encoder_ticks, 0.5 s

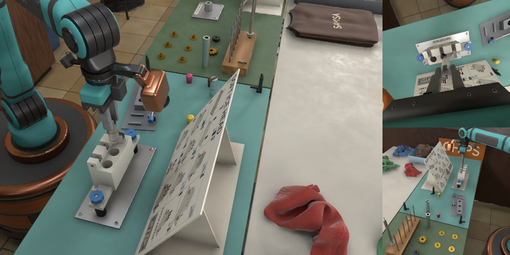R joints 24 7 85 1 88 -30, 676 -274 1021, 0 1 -100, -10 100 1, 23. Camera 1051 -754 1572, -25 67 -70, 93 36 0
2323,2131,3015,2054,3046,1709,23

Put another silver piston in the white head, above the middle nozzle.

2329,2133,3046,2050,3011,1695,0
